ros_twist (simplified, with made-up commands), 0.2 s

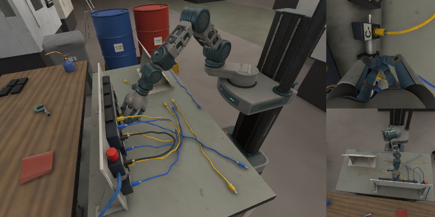R 735 59 98, 57 4 -82, -63 66 -41, 1, tips 0 -7 158, 15 0 160, 0 13 160, -9 0 159. Base. Camera 693 653 632, -18 -74 -65, -96 28 -6

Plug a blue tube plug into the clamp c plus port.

twist: {linear: {x: -0.045, y: 0.008, z: -0.004}, angular: {x: 0.00, y: 0.00, z: 0.00}}
gripper: {position: 0.000}
thumb: {thumb_x: 0.000, thumb_y: 0.000, thumb_z: 0.000}
index: {index_x: 0.000, index_y: 0.000, index_z: 0.000}
middle: {middle_x: 0.000, middle_y: 0.000, middle_z: 0.000}
ring: {ring_x: 0.000, ring_y: 0.000, ring_z: 0.000}
cmd_vel: {linear: {x: 0.000, y: 0.000}, angular: {z: 0.00}}
